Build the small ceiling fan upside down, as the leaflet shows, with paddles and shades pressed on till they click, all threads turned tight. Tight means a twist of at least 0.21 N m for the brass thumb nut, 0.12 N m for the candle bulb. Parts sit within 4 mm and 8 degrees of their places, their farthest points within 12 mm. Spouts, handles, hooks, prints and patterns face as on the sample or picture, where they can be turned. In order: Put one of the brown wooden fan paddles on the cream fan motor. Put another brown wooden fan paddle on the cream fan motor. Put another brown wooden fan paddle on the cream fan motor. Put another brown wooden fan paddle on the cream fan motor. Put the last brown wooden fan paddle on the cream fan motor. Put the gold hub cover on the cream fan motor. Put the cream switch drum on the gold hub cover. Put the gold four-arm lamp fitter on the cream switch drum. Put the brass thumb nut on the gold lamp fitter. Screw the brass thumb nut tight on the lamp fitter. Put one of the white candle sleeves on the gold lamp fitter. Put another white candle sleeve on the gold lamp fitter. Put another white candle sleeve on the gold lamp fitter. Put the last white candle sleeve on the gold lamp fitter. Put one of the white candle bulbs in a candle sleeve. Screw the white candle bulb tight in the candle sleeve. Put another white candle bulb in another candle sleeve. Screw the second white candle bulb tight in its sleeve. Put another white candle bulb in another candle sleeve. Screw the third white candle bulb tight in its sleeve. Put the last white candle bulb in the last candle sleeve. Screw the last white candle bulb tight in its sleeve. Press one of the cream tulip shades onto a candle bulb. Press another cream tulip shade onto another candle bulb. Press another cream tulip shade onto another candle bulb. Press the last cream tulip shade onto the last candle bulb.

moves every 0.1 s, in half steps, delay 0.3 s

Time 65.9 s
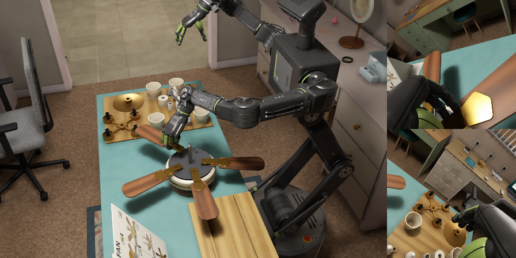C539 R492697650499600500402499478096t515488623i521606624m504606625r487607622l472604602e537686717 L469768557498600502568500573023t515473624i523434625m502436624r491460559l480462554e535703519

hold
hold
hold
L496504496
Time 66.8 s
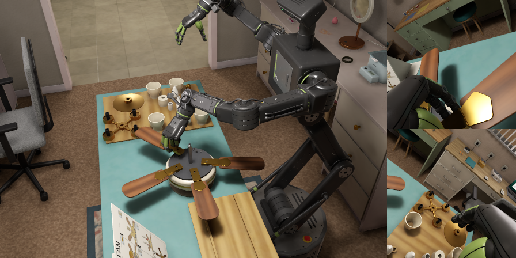C539 R492697650499600500402499478096t515488623i521606624m504606625r487607622l472604602e537686717 L469770557498600502568500573023t515473624i523434625m502436624r491460559l480462554e535705519

L500514496509502509500
L498514498507502507500
L498516500
L498516498502500502500
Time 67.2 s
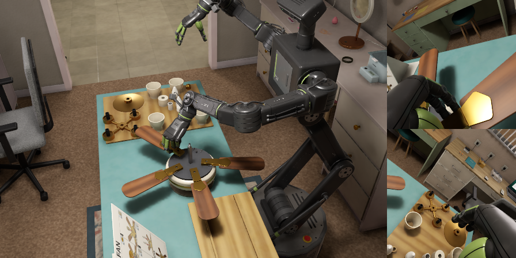C539 R492697650499600500402499478096t515488623i521606624m504606625r487607622l472604602e537686717 L469771557493600506569501572023t515473624i523434625m502436624r491460559l480462554e536706516

L496512498
L496506498
hold
hold
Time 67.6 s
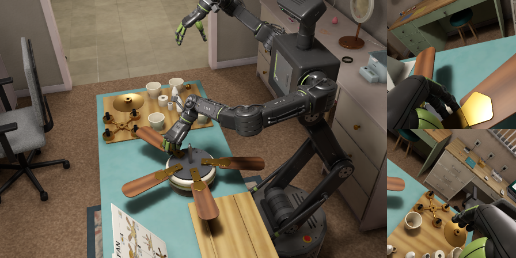C539 R492697650499600500402499478096t515488623i521606624m504606625r487607622l472604602e537686717 L469774557491599508569501572023t515473624i523434625m502436624r491460559l480462554e537708514

L496504500498500500500
L496506500496500498500
L496508500496500498500
L496508500496500498500
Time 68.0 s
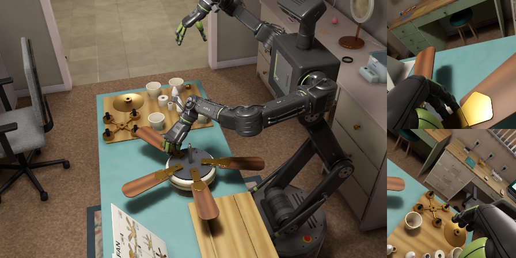C539 R492697650499600500402499478096t515488623i521606624m504606625r487607622l472604602e537686717 L469774557491599507569501572023t515473624i523434625m502436624r491460559l480462554e537708514

L496508500496500498500
L496508500496500498500
L496508500496500498500
L496508500496500500500
